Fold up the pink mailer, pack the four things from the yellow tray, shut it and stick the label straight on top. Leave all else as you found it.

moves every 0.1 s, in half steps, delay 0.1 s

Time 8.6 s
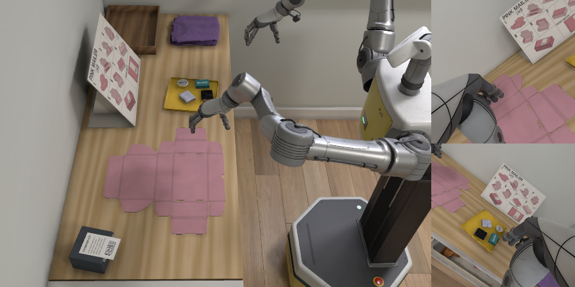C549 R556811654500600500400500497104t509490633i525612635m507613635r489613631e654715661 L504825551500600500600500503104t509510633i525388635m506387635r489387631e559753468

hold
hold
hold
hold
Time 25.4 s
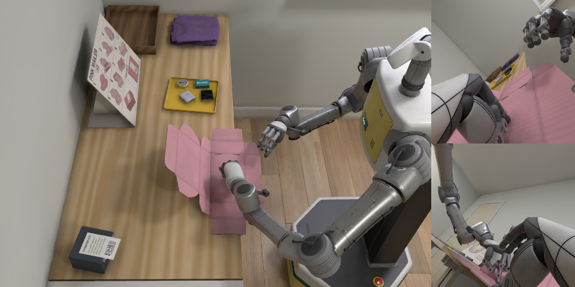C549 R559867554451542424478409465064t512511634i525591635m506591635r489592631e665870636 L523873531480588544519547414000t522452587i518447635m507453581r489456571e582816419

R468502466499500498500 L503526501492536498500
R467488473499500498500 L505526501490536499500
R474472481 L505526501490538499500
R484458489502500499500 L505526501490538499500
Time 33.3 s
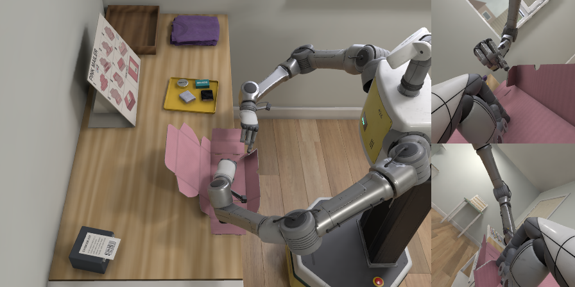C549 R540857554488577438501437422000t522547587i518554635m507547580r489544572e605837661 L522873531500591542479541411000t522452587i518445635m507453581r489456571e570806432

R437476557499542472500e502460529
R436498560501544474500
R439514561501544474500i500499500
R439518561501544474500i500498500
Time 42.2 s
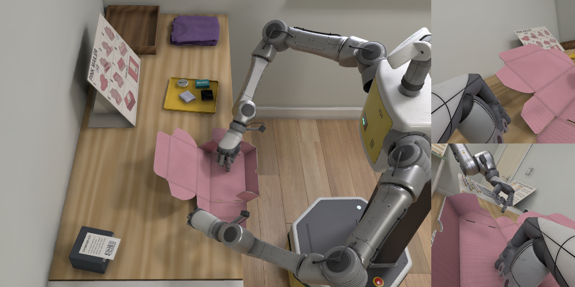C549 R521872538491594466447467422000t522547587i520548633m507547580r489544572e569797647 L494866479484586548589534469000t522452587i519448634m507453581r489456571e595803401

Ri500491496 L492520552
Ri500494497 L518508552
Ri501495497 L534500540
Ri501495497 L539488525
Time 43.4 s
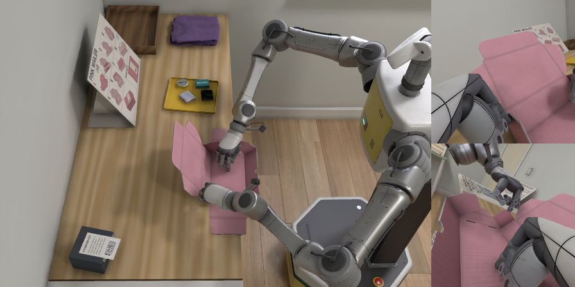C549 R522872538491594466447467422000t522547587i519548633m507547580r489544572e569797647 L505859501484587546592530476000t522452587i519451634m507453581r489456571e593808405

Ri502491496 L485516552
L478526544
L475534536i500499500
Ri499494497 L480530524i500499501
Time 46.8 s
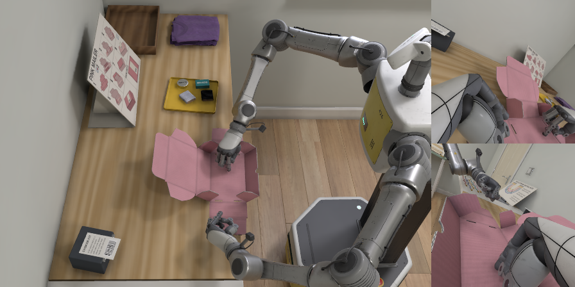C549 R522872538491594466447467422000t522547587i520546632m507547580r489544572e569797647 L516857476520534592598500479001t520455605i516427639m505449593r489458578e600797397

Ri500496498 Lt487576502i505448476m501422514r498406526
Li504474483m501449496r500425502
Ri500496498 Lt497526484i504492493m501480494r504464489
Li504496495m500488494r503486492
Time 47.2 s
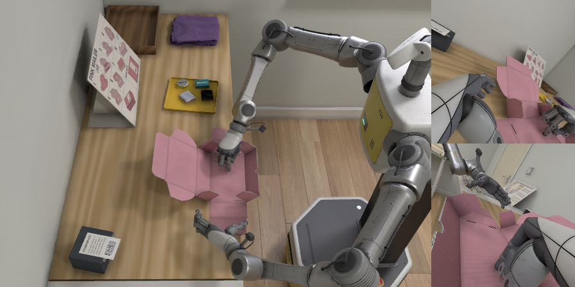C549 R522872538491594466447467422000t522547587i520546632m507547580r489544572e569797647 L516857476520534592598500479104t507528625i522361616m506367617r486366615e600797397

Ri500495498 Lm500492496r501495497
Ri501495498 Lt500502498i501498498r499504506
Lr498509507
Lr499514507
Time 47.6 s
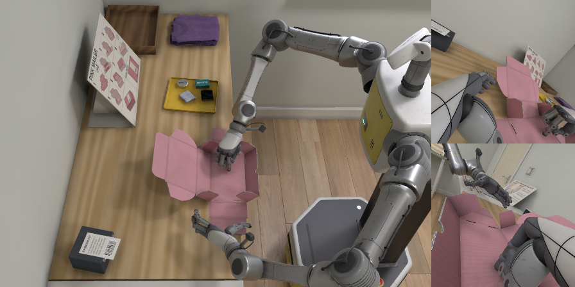C549 R522872538491594466447467422000t522547587i520545632m507547580r489544572e569797647 L516857476520534592598500479104t506539616i525358612m506358613r488362614e600797397

Lr498513507
Lr497515506
Ri500496498 Lr495515505
Lr496515504
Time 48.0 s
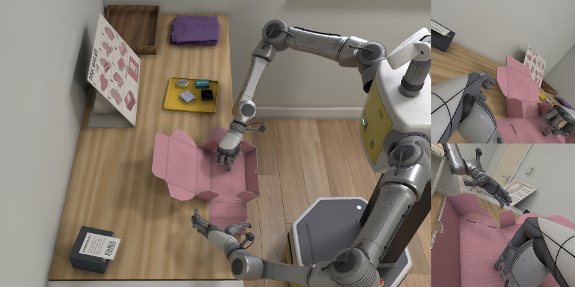C549 R522872538491594466447467422000t522547587i520545632m507547580r489544572e569797647 L516857476520534592598500479104t506538616i525358612m506358613r485380622e600797397

Lr498515503
Ri500497498 Lr500515502
Lr501515501
Lr502515500
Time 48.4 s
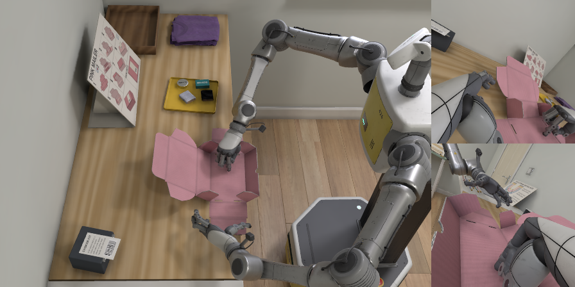C549 R522872538491594466447467422000t522547587i520545632m507547580r489544572e569797647 L516857476520534592598500479104t506538616i525358612m506358613r482399626e600797397

Lr502514499
L499500503r502514498
Ri500495498 L476510510498500497500r501514497
L437528520493498493500r501513496
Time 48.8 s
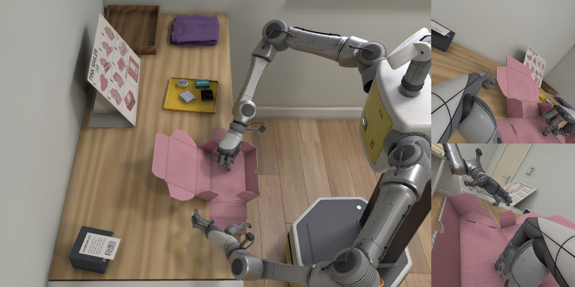C549 R522872538491594466447467422000t522547587i520546632m507547580r489544572e569797647 L516857476520534592598500479104t506538616i525358612m506358613r485417625e600797397

Ri501494497 L421534532492496491500r501513496
Ri501494497 L431530544493496493500r501513495
L457520552494496494500r501512494
L483510560r502511494
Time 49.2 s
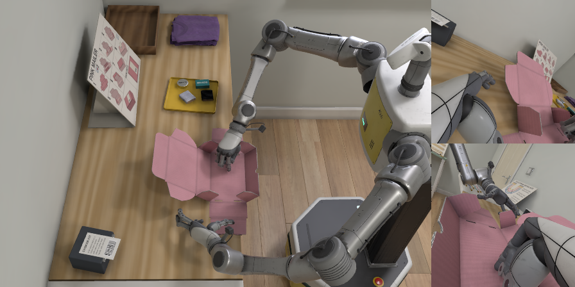C549 R522872538491594466447467422000t522547587i520545631m507547580r489544572e569797647 L501864484520537591598493481104t506538616i525358612m506358613r486434619e587800407

L498504562r502511493
L501502563r501510492
L502502564r501510492
Ri501494497 L504502563r501509491
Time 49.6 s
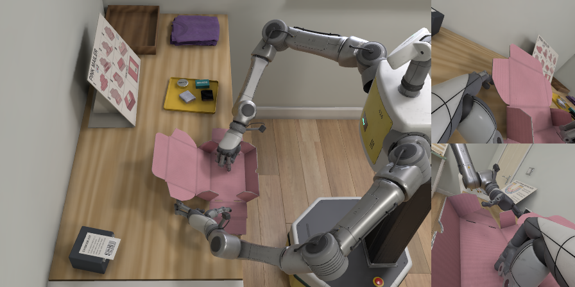C549 R522872538491594466447467422000t522547587i520545632m507547580r489544572e569797647 L500865497520537591598492482104t506538616i525358612m506358613r488447610e583803412

L522502548501500502500r501508491
L547500527502502503500r502507491
L565502510506502506500r500507490
L569504502507504507500r500506490
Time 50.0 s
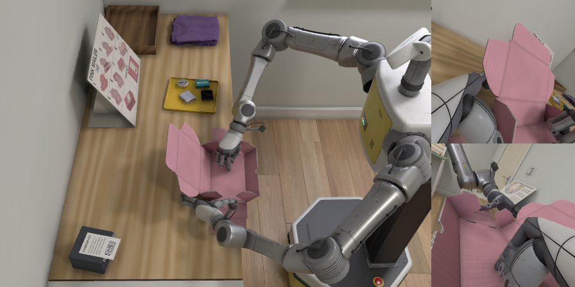C549 R522872538491594466447467422000t522547587i520545632m507547580r489544572e569797647 L507866505520537591598494481104t506538616i525358612m506358613r489458599e585808412

L566504497509504511500r500505490
Ri501493497 L559502501510504513500r500505490
L551504507511498507500r500504490
L542504514513490499500r500503492
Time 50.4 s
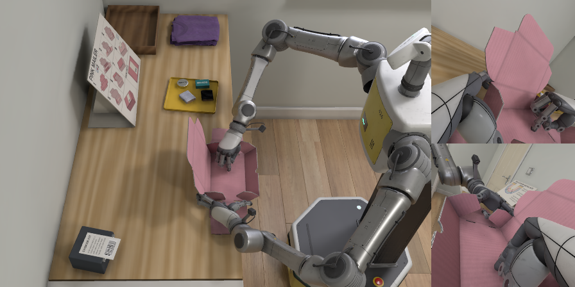C549 R521872538491594466447467422000t522547587i521544632m507547580r489544572e569797647 L521866505519532593598503479104t506538616i524357611m506358613r489465586e598816405

Ri500493496 L532506518511484491500
Ri499494497 L523508519507482484500
Ri500494497 L513514513506486482500
Ri502494497 L502520511502492485500
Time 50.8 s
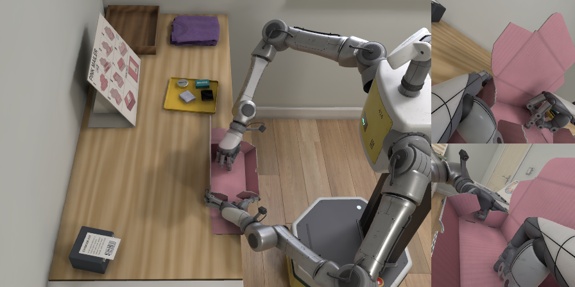C549 R522872538491594466447467422000t522547587i520542631m507547580r489544572e569797647 L527867508510525596600496491104t506539616i525356610m506358613r489467579e610830403

Ri500498499 L496518509500496488500
Ri500499499 Lr501500500
L500516507500498496500r502499500
Ri499499499 Lr503498501
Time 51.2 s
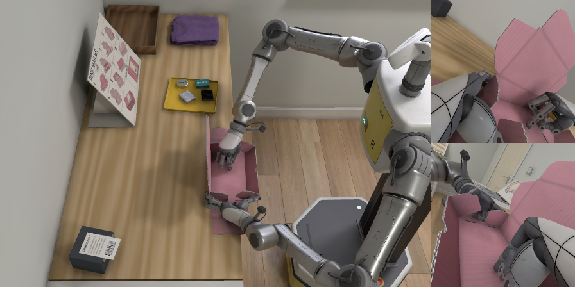C549 R522872538491594467447467422000t522547587i520542631m507547580r489544572e569797647 L526868508510525596599492492104t506539616i525356610m506357612r489467578e610830404

Ri499499500 Lt500499502r503497502
Ri499500500 Lt501489510
Lt501489509r501497504
Ri497503501 Lr500498504
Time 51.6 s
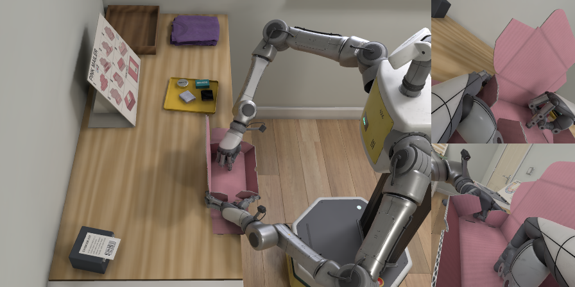C549 R522872538492594467447468422000t522546587i520543631m507547580r489544572e569797647 L526868508510525596599492491104t506534621i524355610m506357612r491466579e610830403

Ri497504501 Lt501495503r499498505
Ri496505501 Lt501493504r498499505
Lt501492505
Ri496506502 Lt501491505r499499502
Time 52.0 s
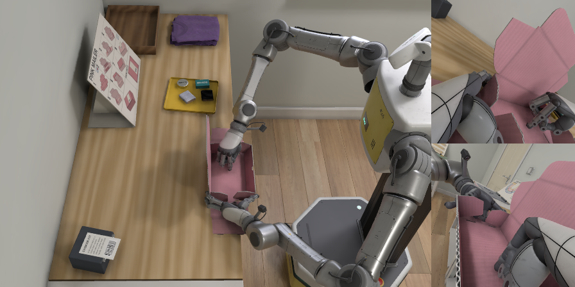C549 R522872539492594467447467422000t522545587i520544632m507547580r489544572e569797647 L527868508509526596599492493104t506531623i525355610m506357612r489467581e611831404

Ri495507502
Ri495508502
hold
Ri494509503
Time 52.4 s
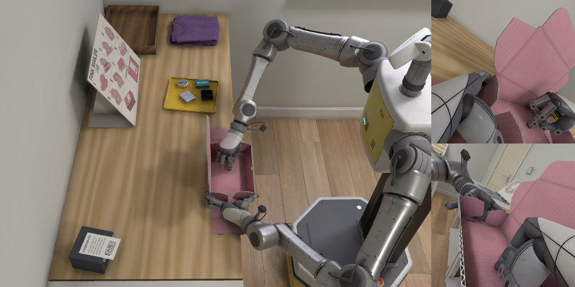C549 R522872539492594467447467422000t522546587i520544632m507547580r489544572e569797647 L527868508509526596599492493104t506529624i526355610m506357612r488467581e611831404

Ri494510503
Ri494511503 Lt500497502r502500498
Ri493511503 Lt501491505r503499496
Ri494510503 Lr503499495
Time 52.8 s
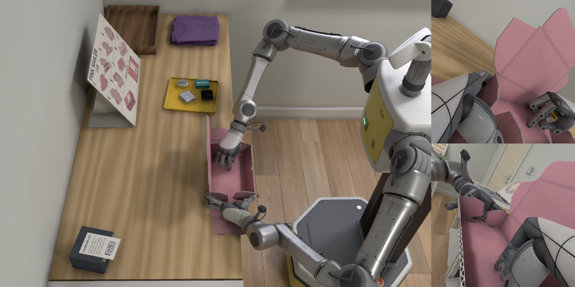C549 R522872539492594467447467422000t522547587i520545632m507547580r489544572e569797647 L526868508509526596599492493104t506529624i525355610m506357612r488467580e611831404

Ri494510503 Lr503498497
Ri493511504 Lr503498500
Ri493512504 Lr503499504
Lr501500507
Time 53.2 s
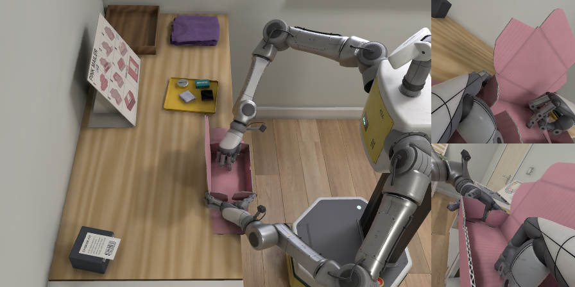C549 R522872538492594467447467422000t522547587i520545631m507547580r489544572e569797647 L526868508510525596599492492104t507526627i524355610m506357612r491466576e610830404

Ri493511503 Lr500499508
hold
Ri493512503
hold
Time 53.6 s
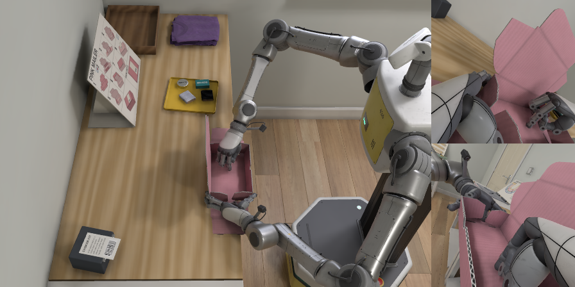C549 R522872539492594467447467422000t522547587i520546631m507547580r489544572e569797647 L526868508510526596599492492104t507525627i524355610m506357612r491467581e610830404

Ri493512504
hold
Lt501493503
Ri494510504 Lt502487506
Ri494509503 Lt503480508
Ri495508503 Lt503474509
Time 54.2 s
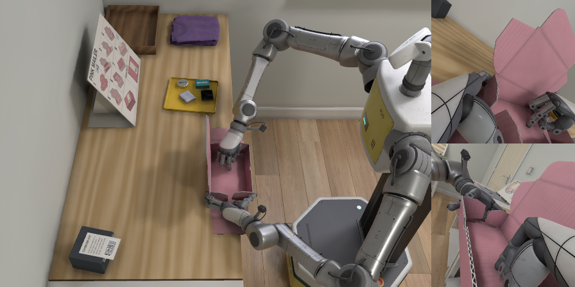C549 R522872539492594467447467422000t522547587i520545632m507547580r489544572e569797647 L527868508510526596599492492104t507524627i524355610m506357612r490467581e610830404

Ri495508502 Lt503475508
Lt503478507
Ri495508503 L497518511
hold
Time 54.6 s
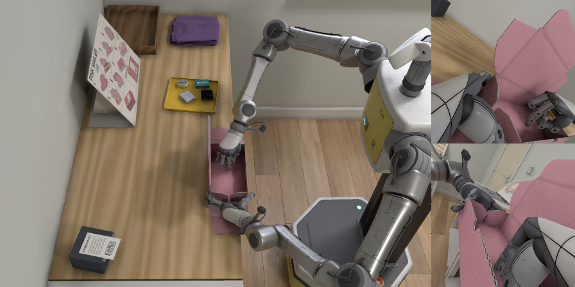C549 R522872538491594467447467422000t522547587i520545631m507547580r489544572e569797647 L527868508512525596599492490104t508515631i524356610m506357612r490466582e609828403

hold
Ri496506502
hold
Ri496507502
hold
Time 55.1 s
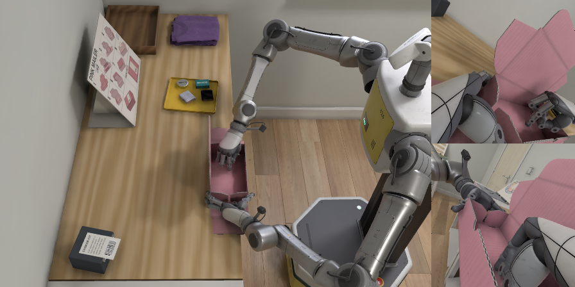C549 R522872538491594467447467422000t522547587i520544631m507547580r489544572e569797647 L527868508512525596599492490104t508514631i524356610m506357612r490466582e609828403

Ri496506503 Lt502488504
Lt499508497
Ri496505502
Ri497505502
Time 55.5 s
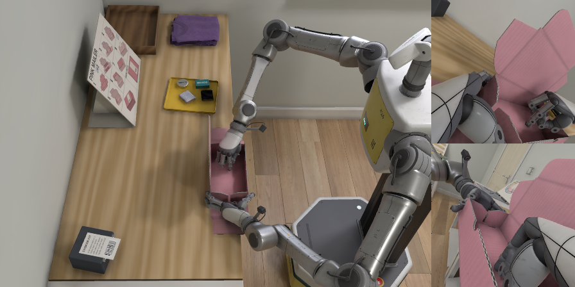C549 R522872538492594467447467422000t522547587i520544632m507547580r489544572e569797647 L527868508511525596599492491104t508519629i524356610m506357612r490467582e609828403

Ri496506502 Lt500502500
Lt500501500
hold
Ri495511503
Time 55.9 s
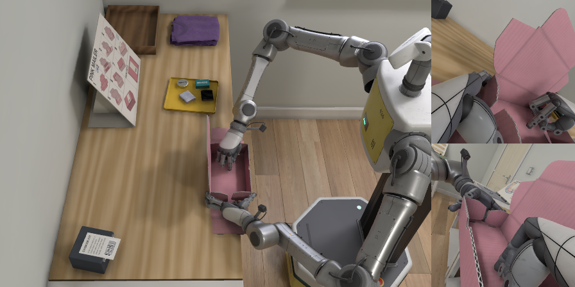C549 R522872539492594467447467422000t522546587i520545632m507547580r489544572e569797647 L526868508509526596599492493104t507523628i524356610m506357612r490467582e611831404

Ri494511503
Ri494512503
Ri494513503
hold
Ri493514503
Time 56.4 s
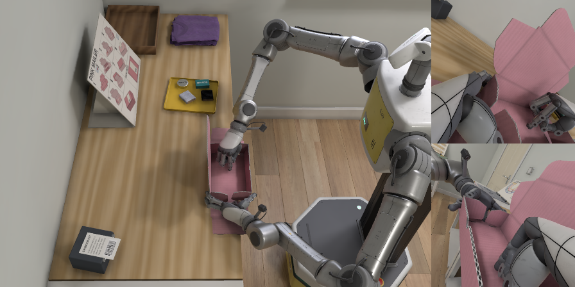C549 R523872539492594467447467422000t522546587i520545632m507547580r489544572e569797647 L526868508509526596599492493104t507525627i524356610m506357612r490467582e611831404

Ri493515504 Li500500501r500499501
Ri493516504 Li500500501r500500501
Lt500501500i500501500r500500501
Ri492517504 Lr501500500
Li500501501
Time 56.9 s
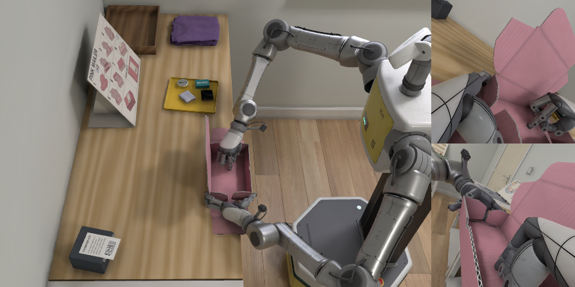C549 R523872539492594467447467422000t522546587i520546632m507547580r489544572e569797647 L526868508509526596599492493104t507525627i524354610m506357612r490468581e611831404

Ri492518504 Lt499505497
Ri492519504 Lt500504497i500501501
hold
Ri491520504 Lt501495503
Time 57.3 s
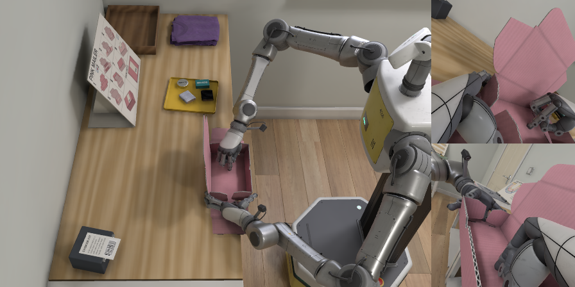C549 R523872539492594467447468422000t522546587i520546632m507547580r489544572e569797647 L526868508509526596599492493104t506529624i524354609m506357612r490468580e611831404

Ri491521505
hold
Ri491522505
Ri491521505
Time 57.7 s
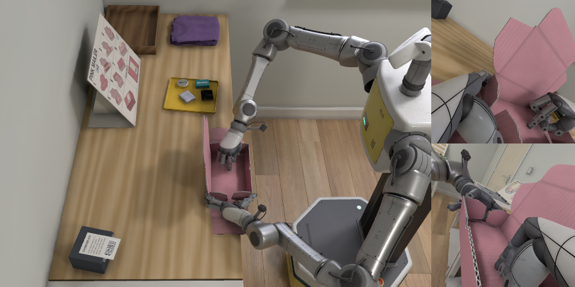C549 R523872539492594467447467422000t522547587i519547633m507547580r489544572e569797647 L526868508509526596599492493104t507526626i524354609m506357612r490468580e611831404

Lt501494503
Lt502485506
Ri491522505 Lt503477508
Ri491523505 Lt503478507
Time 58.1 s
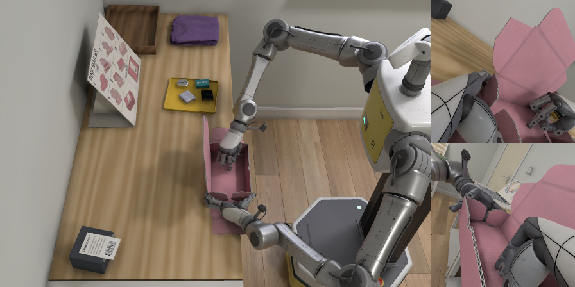C549 R523872539492594467447467422000t522547587i519547632m507547580r489544572e569797647 L526868508509526596599492493104t507520629i524354609m506357612r490468581e611831404

Lt502487504
Ri490524505 Lt501495501
Ri490524505 Lt501495501
Ri490524505
hold
Ri491520505
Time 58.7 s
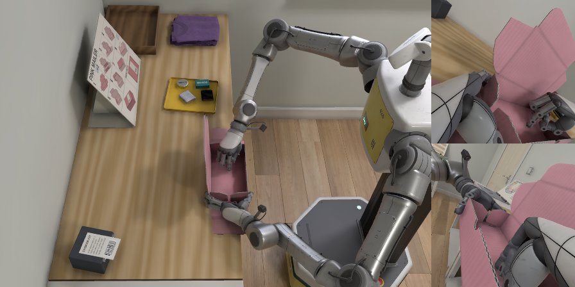C549 R523872539492594467447468422000t522547587i519549632m507547580r489544572e569797647 L526868508509526596599492492104t509511632i524354609m506357612r490468581e610830404

Ri491521506
Ri492518505
Ri492519505
Ri493516505 Lt499506498i500500501
Lt498513495i500500501r500500501
Ri494514505 Lt498516493i500501500r500500501
Ri494512504 Lt498515492i500501500r500500501
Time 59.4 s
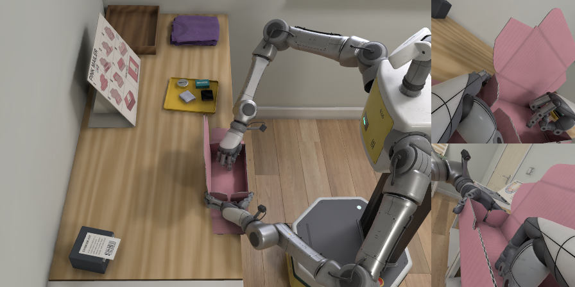C549 R523872539492594467447467422000t522547587i519547632m507547580r489544572e569797647 L526868508509526596599492493104t508517630i524353608m506357612r490468580e611831404

hold
hold
Li500501501
Ri494514504 Lt500498501
